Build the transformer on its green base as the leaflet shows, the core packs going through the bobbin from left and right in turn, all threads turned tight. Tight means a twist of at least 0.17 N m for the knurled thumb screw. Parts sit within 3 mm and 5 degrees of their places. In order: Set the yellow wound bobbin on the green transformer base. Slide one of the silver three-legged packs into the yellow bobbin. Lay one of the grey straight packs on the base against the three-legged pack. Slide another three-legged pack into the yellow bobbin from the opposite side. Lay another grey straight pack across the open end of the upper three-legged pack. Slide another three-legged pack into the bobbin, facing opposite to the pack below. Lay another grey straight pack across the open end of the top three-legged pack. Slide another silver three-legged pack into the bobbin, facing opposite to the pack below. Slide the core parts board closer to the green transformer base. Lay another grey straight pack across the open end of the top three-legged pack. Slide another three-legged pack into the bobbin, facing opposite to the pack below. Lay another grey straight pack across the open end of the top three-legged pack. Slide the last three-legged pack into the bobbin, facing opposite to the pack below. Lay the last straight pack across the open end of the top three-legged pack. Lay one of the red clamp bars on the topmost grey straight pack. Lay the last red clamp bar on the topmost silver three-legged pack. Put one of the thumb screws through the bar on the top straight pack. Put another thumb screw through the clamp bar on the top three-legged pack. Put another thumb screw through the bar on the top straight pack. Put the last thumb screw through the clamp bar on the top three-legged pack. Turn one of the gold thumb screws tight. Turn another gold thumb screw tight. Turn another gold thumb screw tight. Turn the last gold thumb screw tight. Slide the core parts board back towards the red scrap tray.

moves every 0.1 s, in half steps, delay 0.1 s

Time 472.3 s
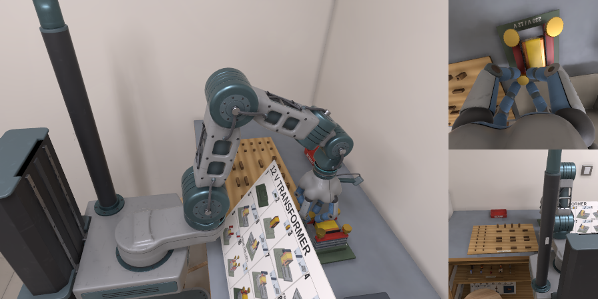C537 R569662394500600500433500426026t500478657i522500657m500522658r477500658e506564382

R500502500500382500500m500503500r498500500
R500500500500380500500i501500500r498500500
R498500499500380500500i501500500m500501500
R498500499500378500500
R500500500500378500500t500499501
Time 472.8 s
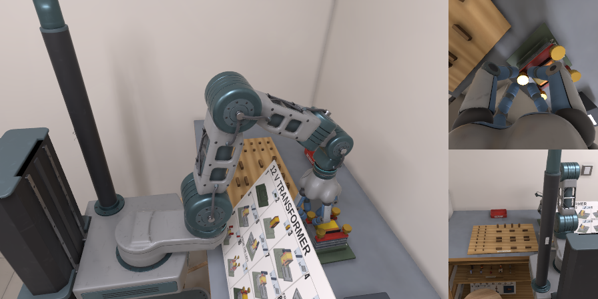C537 R569662394500600500534500406032t500475657i525500657m500526658r474500657e507564378

R500500500500380500500i501500500
R500500500500380500500
R500500500500378500500
R500500500500378500500
R500500500500380500500
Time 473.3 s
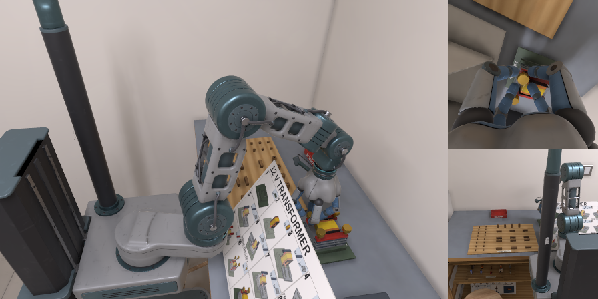C537 R569662394500600500600500499033t500474658i526500657m500526657r474500657e508564372

R500500500500380500500
R500500500500380500500
R500500500498378499500
R500500500498378499500
R500500500500380500500
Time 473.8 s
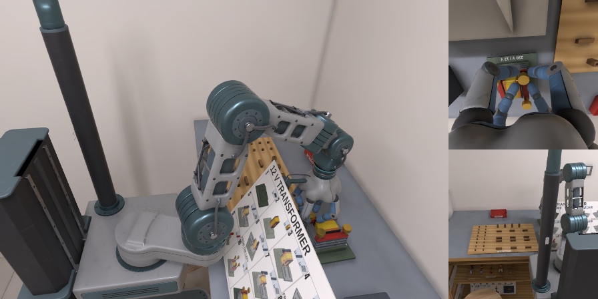C537 R569662394501600500555500584033t500474658i526500657m500526657r474500657e509564369

R500500500500380500500
R500498500500380500500
R500500500500378500500
R500500500500378500500
R500500500498380499500
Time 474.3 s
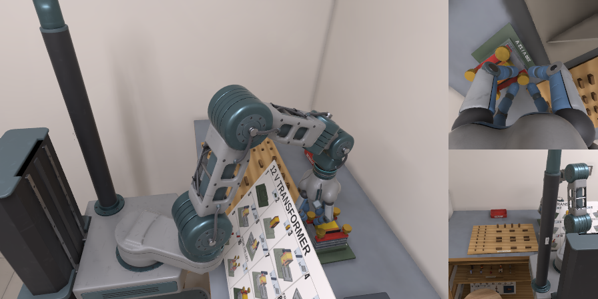C537 R569662394500600500450500587033t500474658i526500657m500526657r474500657e510565367

R500500500498380499500
R500500500500382500500
R500500500500398500500
R501500498500420500500
R500498500500454500500
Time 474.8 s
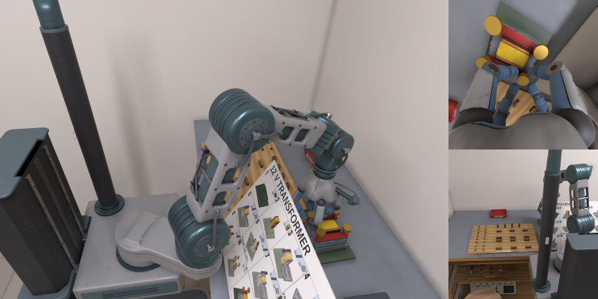C537 R569662394500600500400500504033t500474658i526500657m500526657r474500657e511566365

hold
hold
hold
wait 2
R500502500
R500504500
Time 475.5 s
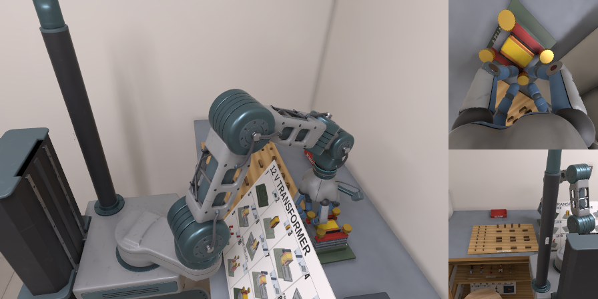C537 R569662394500600500400500491033t500474658i526500657m500526657r474500657e511566364

hold
hold
hold
R500500500500504500500t500513499i489500500m500488500r511500500
R500500500500514500500
R500500500500542500500t500508500i489500500r511500500
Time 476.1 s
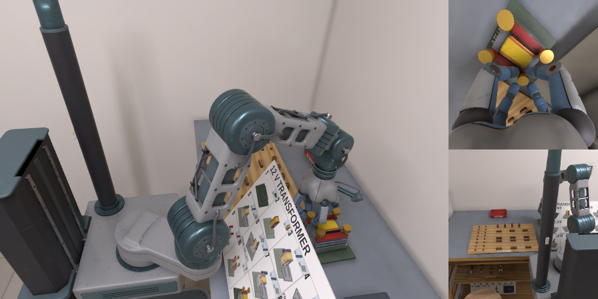C537 R569662394500600500400500496020t500481658i520500657m500520658r479500658e511566364

R500500500500570500500t500502499i499500500m500497499r502500499
R500502500500594500500t500507496i493500496m500490494r509500495e501500498
R500502500500610500500t500511494i486500492m500483491r516500491
R500500500500618500500t500514492i482500489m500479488r519500489
R500500500500620500500t500513493i483500490
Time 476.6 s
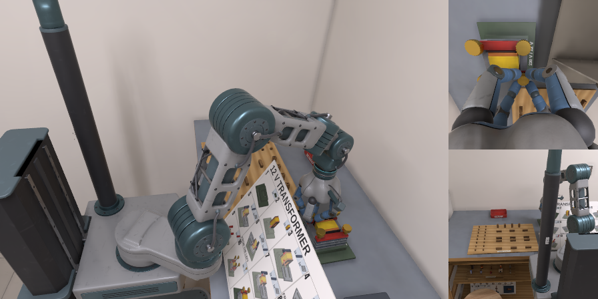C537 R569662394500600500423500564019t500482658i519500657m500520658r481500658e511566365

R500500500500618500500
R500498500500618500500i483500491
R500498500500618500500
R500500500500618500500
R502500501500618500500
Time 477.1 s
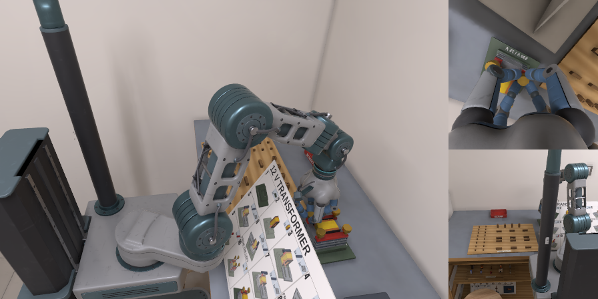C537 R569663394500600500520500598018t500482657i519500657m500519658r481500657e510565367

R502498501500620500500
R502498501500620500500
R502498501500618500500
R501498498500618500500
R501498498500618500500
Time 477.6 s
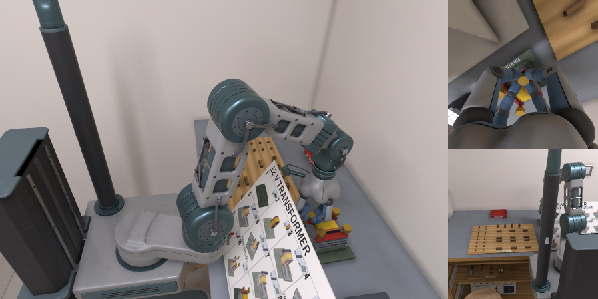C537 R569663394500600500596500528018t500482657i519500657m500519658r481500657e509564371

R501498498500618500500
R501498498500618500500
R501498498500618500500
R501498498500620500500
R501498498500620500500e496500511
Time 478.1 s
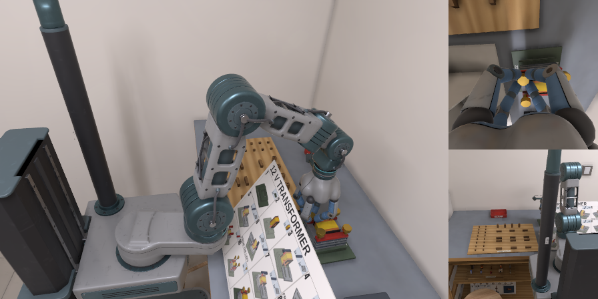C537 R569663394500600500570500429018t500482657i519500657m500519658r481500657e508564375

R501498498500618500500
R501498498500618500500
R501498498498618499500
R501498498498618499500
R499498497500616500500
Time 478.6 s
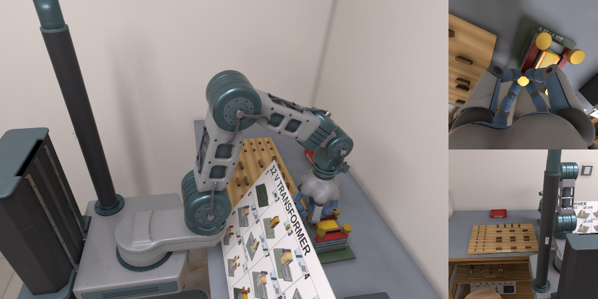C537 R569663394500600500470500405018t500482657i518500657m500519658r481500657e507564380

R498498499500600500500
R498498499500580500500
R500498500500546500500
hold
hold
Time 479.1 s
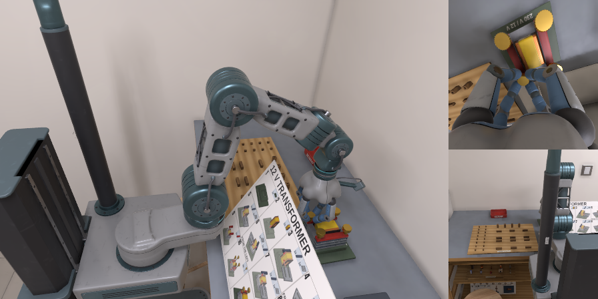C537 R569663394500600500416500446018t500482657i518500657m500519658r481500657e506564384

hold
Rt500506497i491500496m500490495r509500496
R498498499500494500500t500499500i499500500m500499500r499500500
R498498499500474500500t500498500i502500500m500502500r498500500
R500498500500448500500t500496500i504500500m500504500r496500500
R500500500500418500500t500494499i507500499m500507499r494500499
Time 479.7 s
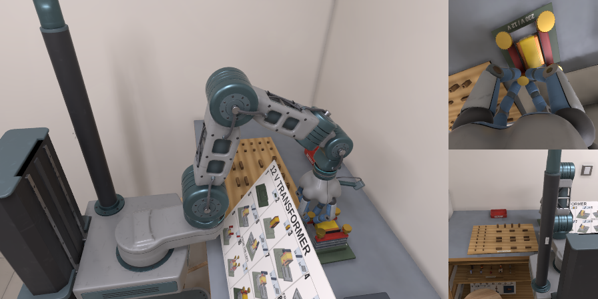C537 R569662394500600500420500439022t500480658i520500658m500520658r479500658e506564383

R500500500500394500500t500494500i507500500e504500476
R500500500500382500500t500497500i504500500m500503499r497500500
R501500498500378500500i501500500
R500500500500378500500
R500500500500378500500
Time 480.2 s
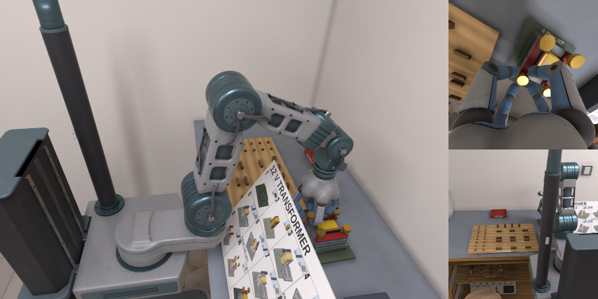C537 R569662394500600500501500400034t500474657i527500657m500526657r474500657e507564378

R499500497500380500500
R500500500500380500500
R500500500500378500500
R500500500500378500500
R500500500499380502500
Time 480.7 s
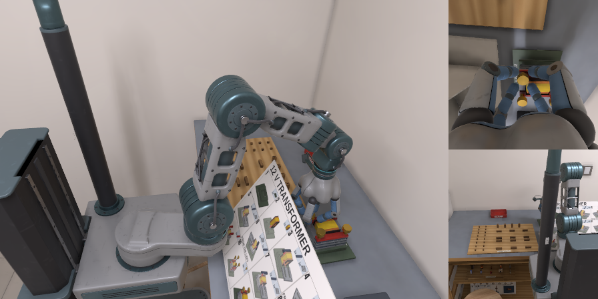C537 R569662394501600500590499457033t500474657i526500657m500526657r474500657e508564374

R500500500499380502500
R500500500500378500500
R500500500500378500500
R500500500500380500500
R500500500500380500500
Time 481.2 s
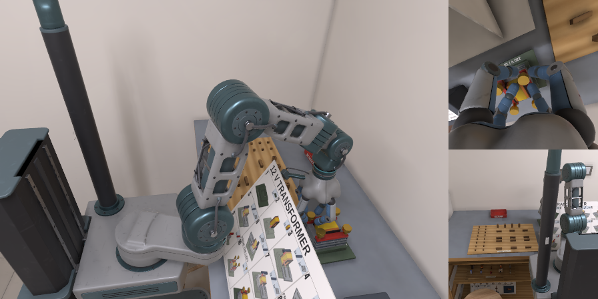C537 R569662394500600500579500561033t500474657i526500657m500526657r474500657e509565370

R500500500500378500500
R500498500500378500500
R500500500500380500500
R500500500500380500500
R500500500500378500500
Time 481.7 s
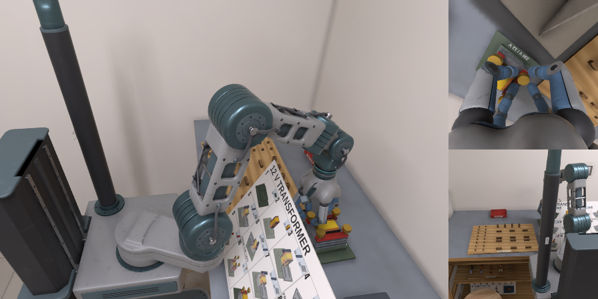C537 R569662394500600500481500598033t500474657i526500657m500526657r474500657e510565367

R500500500498378499500
R500500500498380499500
R500498500500382500500
R500500500500398500500
R500500500500420500500
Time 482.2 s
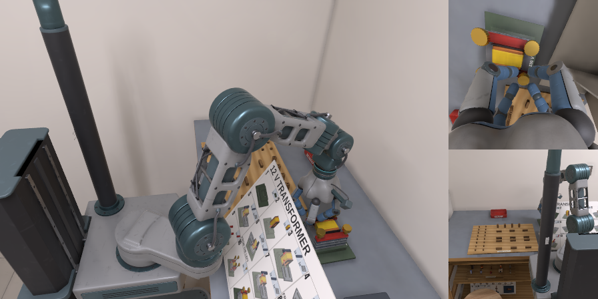C537 R569662394500600500404500527033t500474657i526500657m500526657r474500657e511566365

R500500500500454500500
hold
hold
hold
R500500500500506500500t500512500i489500500m500489500r512500500
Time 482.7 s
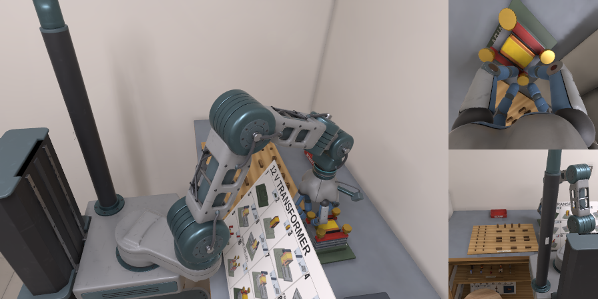C537 R569662394500600500401500490033t500474657i526500657m500526657r474500657e511567364

R500500500500516500500
R500500500500542500500i489500500m500489500r511500500
R498500499500570500500t500503497i495500497m500494497r506500496
R500502500500594500500t500510492i485500490m500484489r517500489
R500502500500610500500t500517488i475500483m500474482r527500482e500500500
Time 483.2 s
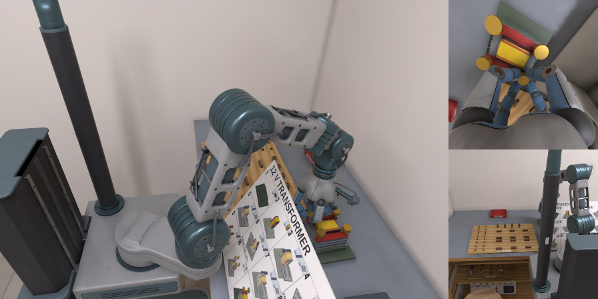C537 R569662394500600500402500519020t500481659i520500659m500520659r480500659e511566365

R500498500500618500500
R500496500500620500500m500475485r525500484
R500496500500618500500
R500496500501618498500
R500496500500618500500
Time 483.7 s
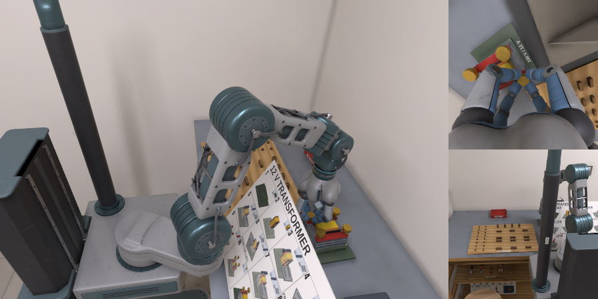C537 R569663394500600500477500597018t500482656i519500656m500519656r481500657e510566366

R500496500500620500500
R500496500500620500500
R500496500500618500500
R500496500500618500500
R500496500500618500500
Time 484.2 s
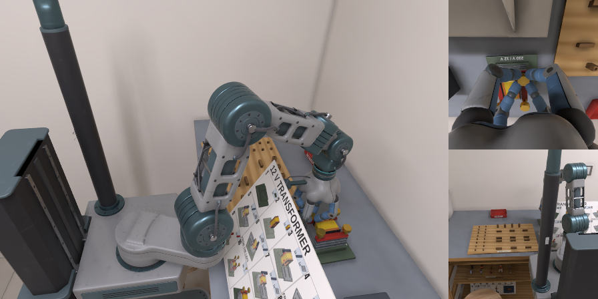C537 R569663394500600500568500574018t500482656i518500656m500519656r481500657e510565369

R500496500500618500500
R501496498500620500500
R501496498500620500500
R501496498500618500500
R501496498500618500500
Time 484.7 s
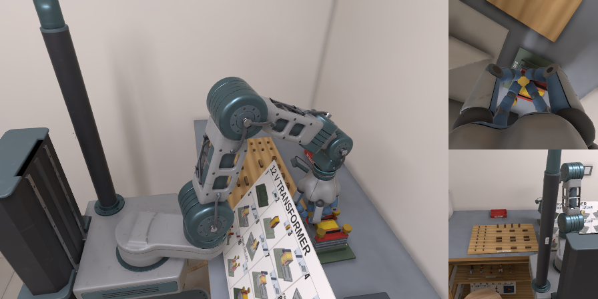C537 R569663394500600500597500475018t500482656i518500656m500519656r481500657e509564373

R501496498500620500500
R501496498500620500500e496498511
R501496498500620500500
R501496498500620500500t500514493i479499488m500478487r523499487
R500496500500620500500t500516492i476499486m500475485r525499485
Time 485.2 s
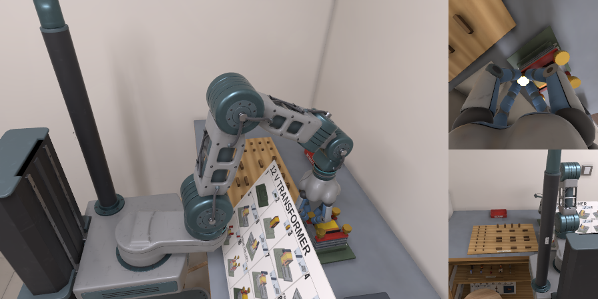C537 R569663394500600500524500403018t500482656i518500656m500519656r481500657e508564377

R501496498500620500500i476499486
R501496498500616500500i476499486
R500496500498602499500i476499486
R500496500498582499500
R500496500500548500500
